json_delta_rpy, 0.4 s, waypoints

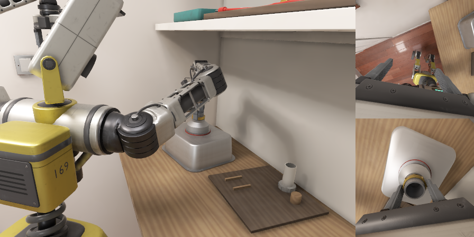R 579 -271 1037, 0 0 -100, 98 -19 0, 59. L 333 228 1318, 0 0 -100, 0 -100 0, 110. Base. Camera -468 -459 1388, 91 25 -33, 26 -96 1

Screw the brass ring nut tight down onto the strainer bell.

{"right": {"position": {"x": -0.1, "y": 0.0, "z": -0.1}, "rotation": {"roll": 0.1, "pitch": 0.5, "yaw": -43.9}, "grip": 0.47}, "left": {"position": {"x": 0.2, "y": 0.0, "z": 0.0}}, "base": {"forward": 0.0, "left": 0.1, "turn_left": 0.0}}
